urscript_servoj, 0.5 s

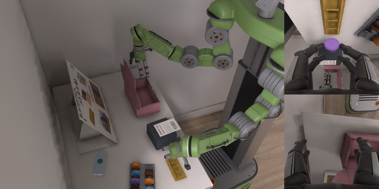R joints 40 -21 91 49 106 164 -24, 386 -449 99, 0 0 -100, 0 100 0, 126, tips 18 -74 147, 18 74 147, -18 74 147, -18 -74 147. L joints 6 -12 77 48 145 158 -68, 491 118 89, -6 -51 -86, 99 -12 0, 37, tips 18 26 147, 18 -27 147, -18 -25 146, -18 25 146. Torso joints 616. Base. Camera 930 678 1192, -31 -62 -72, -89 45 0
servoj([0.6918, -0.3739, 1.5814, 0.8534, 1.8443, 2.8641, -0.4187]) # right
rq_move(0) # right
set_thumb([0.018, -0.074, 0.147]) # right
set_index([0.018, 0.074, 0.147]) # right
set_middle([-0.018, 0.074, 0.147]) # right
set_ring([-0.018, -0.074, 0.147]) # right
servoj([0.1130, -0.2065, 1.3466, 0.8344, 2.5235, 2.7648, -1.1902]) # left
rq_move(180) # left
set_thumb([0.018, 0.026, 0.147]) # left
set_index([0.018, -0.027, 0.147]) # left
set_middle([-0.018, -0.025, 0.146]) # left
set_ring([-0.018, 0.025, 0.146]) # left
set_torso([0.616])
set_base([0.000, 0.000, 0.0000])

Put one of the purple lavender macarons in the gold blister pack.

servoj([0.1130, -0.1861, 1.1763, 0.9305, 2.6387, 2.6306, -1.1030]) # left
rq_move(210) # left
set_thumb([0.018, 0.024, 0.147]) # left
set_index([0.018, -0.024, 0.146]) # left
set_middle([-0.018, -0.024, 0.146]) # left
set_ring([-0.018, 0.024, 0.146]) # left
